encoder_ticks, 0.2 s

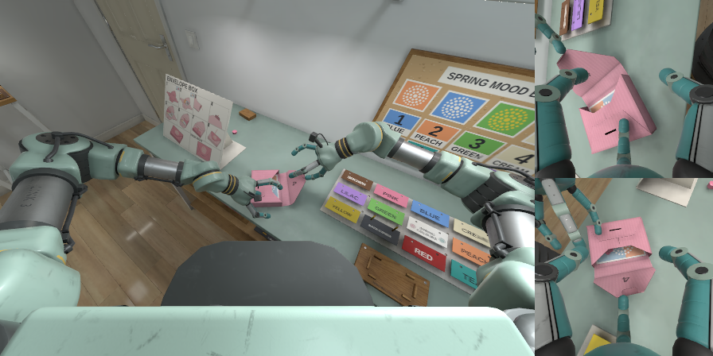R joints 65 49 -73 101 -95 61 -117, 518 -114 139, 12 71 -70, 79 -49 -36, 102, tips 0 -60 147, 52 30 147, -49 28 147. L joints 82 36 -115 116 -128 25 -100, 431 -1 74, 13 -70 -70, -97 4 -23, 105, tips 0 60 147, 52 -30 147, -52 -30 147. Torso joints 392. Base. Head 0 52. Camera 101 0 619, 61 0 -79, 0 -100 0
2787,2603,1213,3192,965,2741,717,102,0,-60,147,52,30,147,-49,28,147,2984,2463,738,3366,592,2334,907,105,0,60,147,52,-30,147,-52,-30,147,392,0,0,2048,2048,2639

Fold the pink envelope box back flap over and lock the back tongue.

2784,2604,1215,3190,969,2741,712,102,0,-60,147,52,30,147,-50,27,147,2983,2460,734,3361,605,2323,902,108,0,60,146,53,-31,147,-57,-30,147,392,0,0,2048,2046,2639
